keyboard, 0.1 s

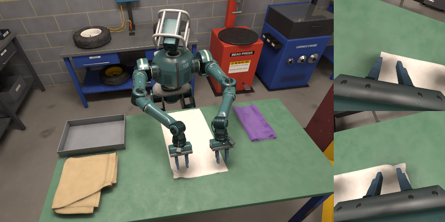R 36 932 573, 9 89 -45, -98 1 -18, 36. L 245 940 607, 8 89 -45, -98 0 -18, 36. Base. Camera 1823, -3 69 73, 100 5 0

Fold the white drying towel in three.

R> a2 f2 s2 L> a1 f3 s3
